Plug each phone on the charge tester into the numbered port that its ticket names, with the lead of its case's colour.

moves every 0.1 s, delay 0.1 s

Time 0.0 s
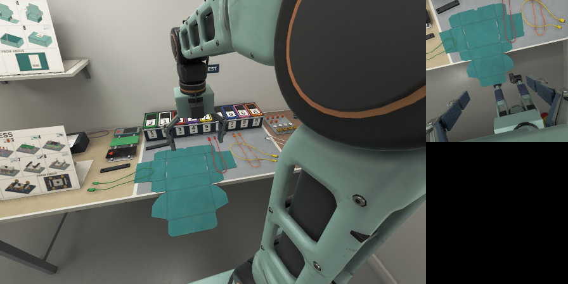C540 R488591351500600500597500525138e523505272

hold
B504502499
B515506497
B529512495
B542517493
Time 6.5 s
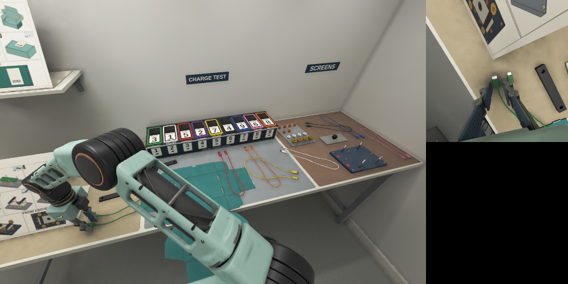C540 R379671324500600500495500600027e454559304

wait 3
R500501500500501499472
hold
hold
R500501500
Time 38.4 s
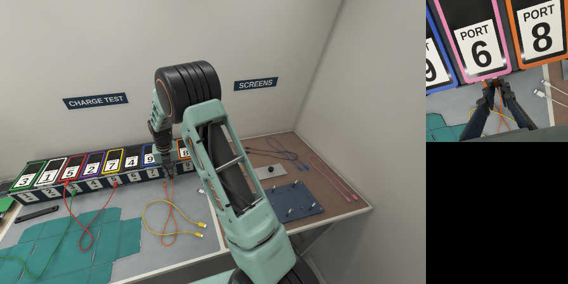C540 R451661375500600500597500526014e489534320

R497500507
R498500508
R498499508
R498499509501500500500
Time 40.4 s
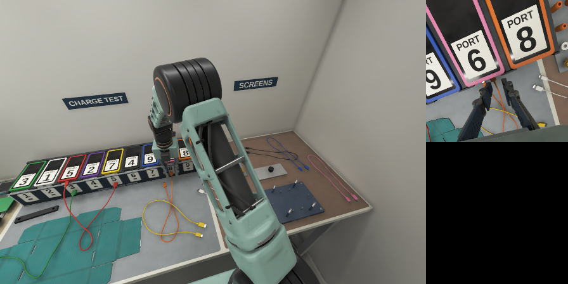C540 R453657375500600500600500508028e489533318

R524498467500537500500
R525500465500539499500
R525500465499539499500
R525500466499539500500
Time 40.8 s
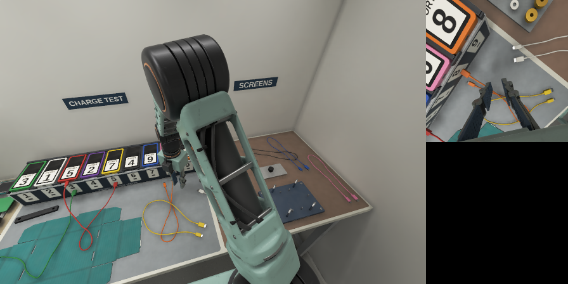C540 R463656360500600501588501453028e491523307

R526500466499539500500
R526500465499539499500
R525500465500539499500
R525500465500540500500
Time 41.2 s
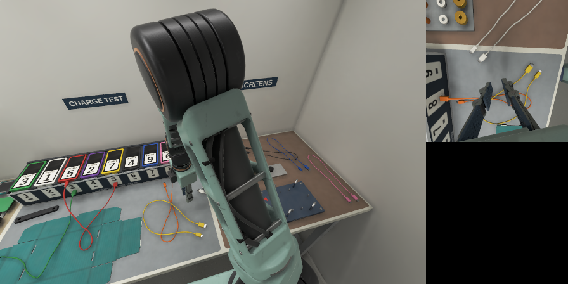C540 R475656345500600501547501412028e494517297

R525500466499539500500
R523501468499536499500
R521501471499533499500
R515501479499524500500
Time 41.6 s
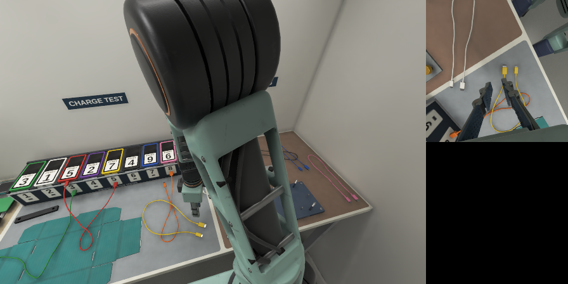C540 R485656331500600501492501400028e498512287

R509501487500515500500
R504501494500507499500
hold
hold
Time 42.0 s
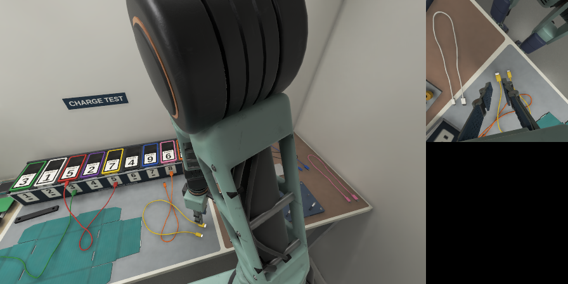C540 R489657326500600501472501404028e500510283

hold
hold
R499506500
R498514499
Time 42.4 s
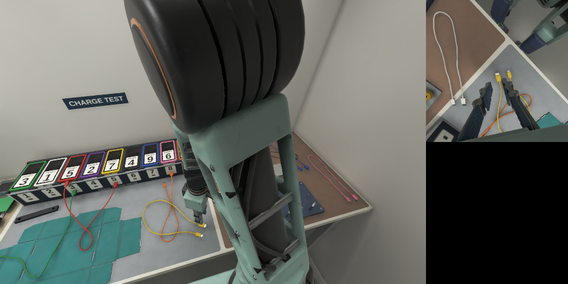C540 R489657326500600500472500404028e500510283

R497524498499501500500
R496530498
R497526499
R499517499
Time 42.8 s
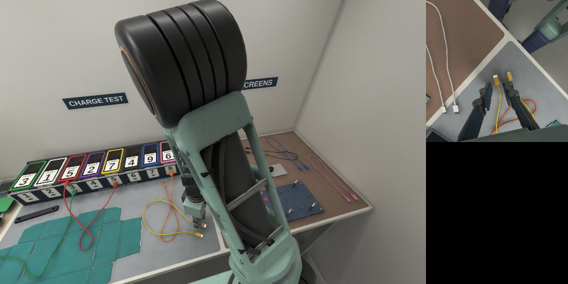C540 R487668325500600499472500404028e493515292

R500507500
R500502500
hold
hold
hold
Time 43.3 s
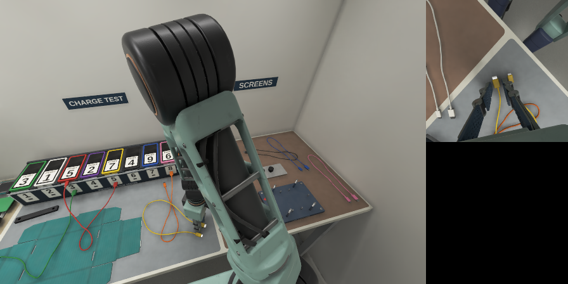C540 R487671325500600500472500404028e492518297

R500502500
R500504500
R500505500
R500500500
hold
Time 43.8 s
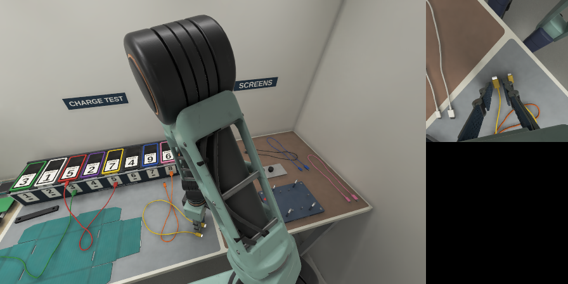C540 R487671325500600500472500404028e492518298

hold
hold
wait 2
R500501500501500500472
R500502500
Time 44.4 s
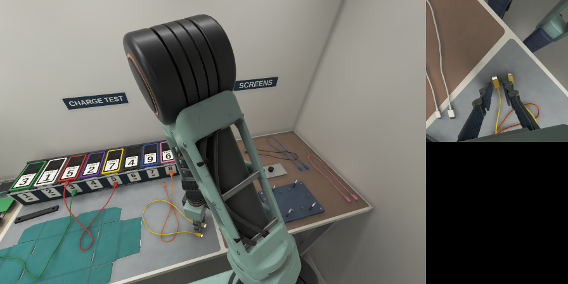C540 R487671325500600500472500404028e492518297

hold
hold
hold
hold
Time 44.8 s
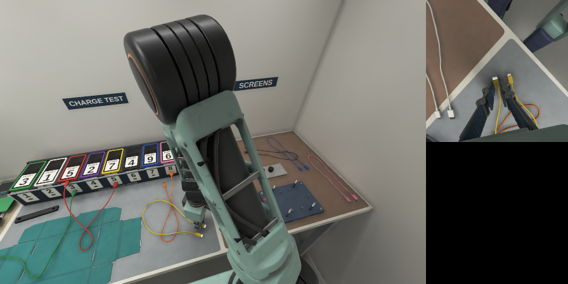C540 R487672325500600500472500404015e492518297

R500493501
R499483502
R496469503500497499500
R491459506500491499500
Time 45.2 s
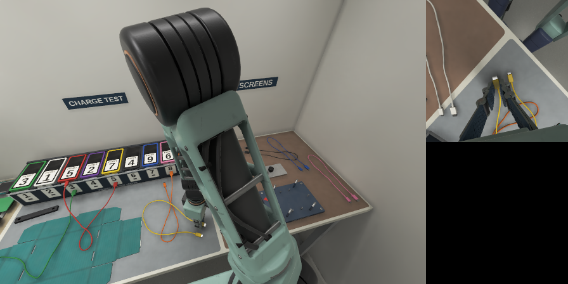C540 R487668325500600501472500404014e493516293

R483462511499481500500
R476472518499473500500
R469485523500466499500
R466495524500463500500
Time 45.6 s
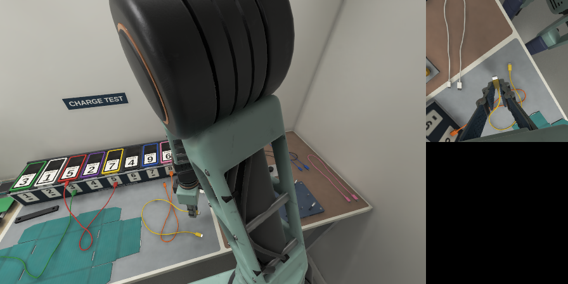C540 R480652330500600500498500400014e498511283

R466499525500463500500
R466499526500463501500
R466499525500462501500
R466498524500462501500
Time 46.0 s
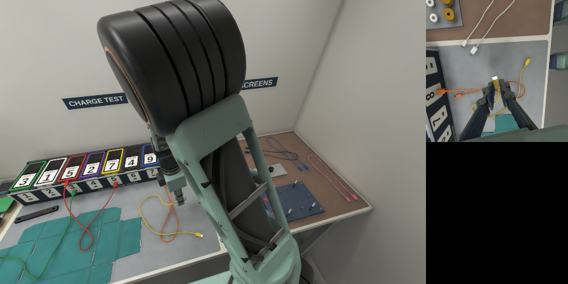C540 R465651341501600500551499414014e492515289

R466498524500462501500
R467499525500462501500
R467500525501462501500
R466500525501463501500
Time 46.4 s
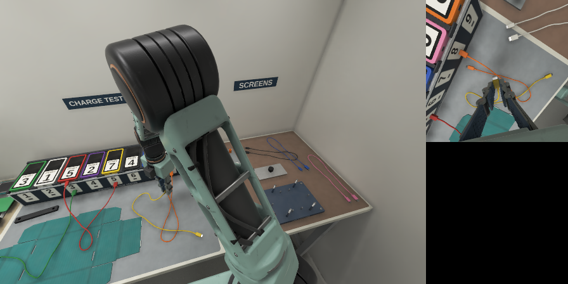C540 R451650351501600500590499456014e487521298

R467503525500464501500
R469507525500467500500
R475515523500475501500
R482522521501483501500
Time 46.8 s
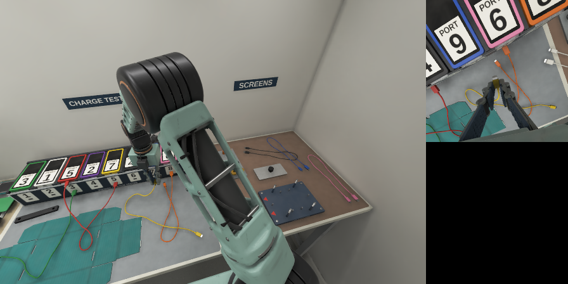C540 R436652362501600500600499509014e481530308

R490523516501491501500
R495518509
R499509504
hold
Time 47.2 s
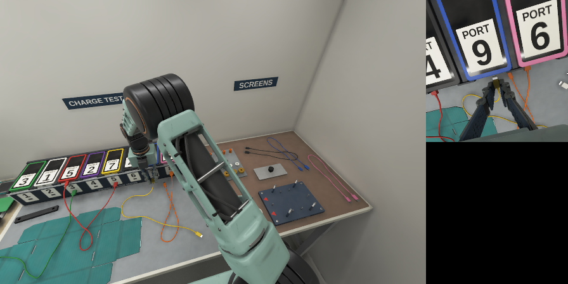C540 R431660369500600500597500525014e477539315

R501500500500500500500
hold
R500500501
R499500505
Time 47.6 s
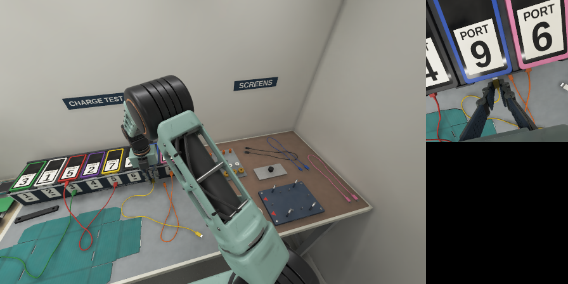C540 R431661369500600500597500525014e477539316

R498499508
R498500509
R498500508
R498500508
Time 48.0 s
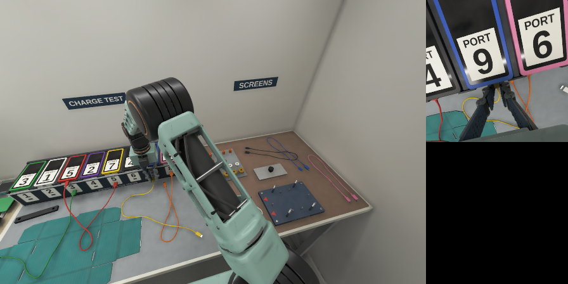C540 R430661372500600500597500525014e477541317

R497500510
R497500512
R497500514
R497500514
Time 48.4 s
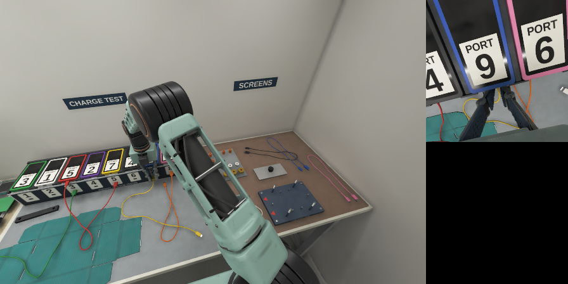C540 R429661374501600498597499525014e476543319

hold
hold
hold
R499500505
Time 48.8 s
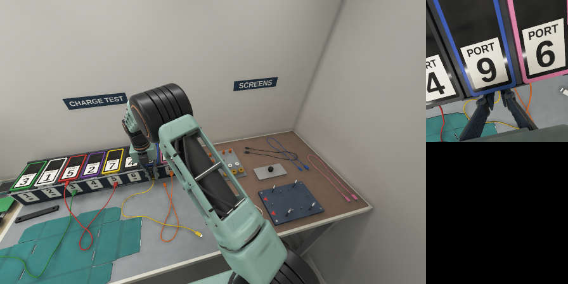C540 R429661375501600498597499526014e476544320

R500500500503500501510
R500500500502500501509
R501499500
hold
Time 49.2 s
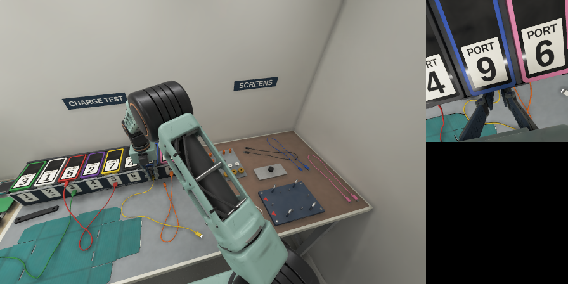C540 R429661375500600500597500526021e476543318

R500499499
R501494498500502500500
R504488496500505500500
R512488488500514500500
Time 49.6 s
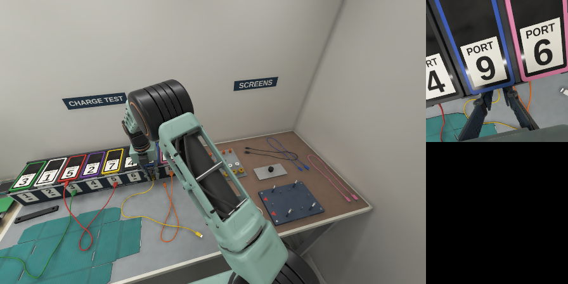C540 R430660374500600500597500524024e477541318

R521492478500525500500
R527496471500533500500
R530499468500536499500
R531500467499537499500
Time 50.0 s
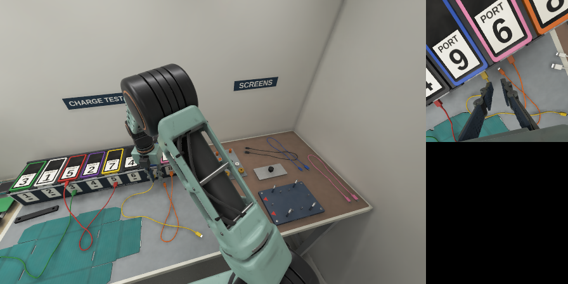C540 R438656366499600501600501491024e480532310

R531500467499538500500
R532500466500538500500
R532500466500538499500
R531500467499537499500
